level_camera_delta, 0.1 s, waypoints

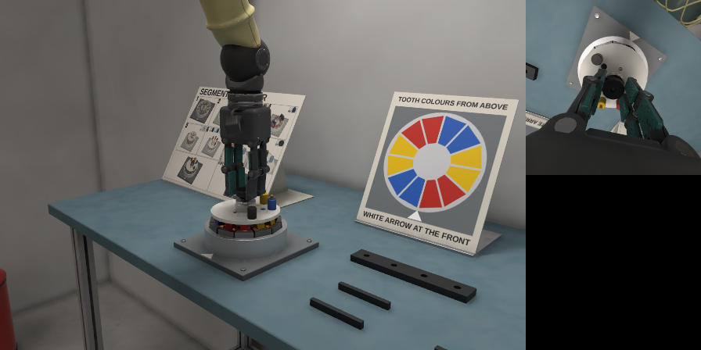R -33 243 839, -1 100 0, -84 -1 54, 33. Base. Camera 368, 0 26 97, 100 0 0

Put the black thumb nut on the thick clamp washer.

R500500502500505499490 B500500500
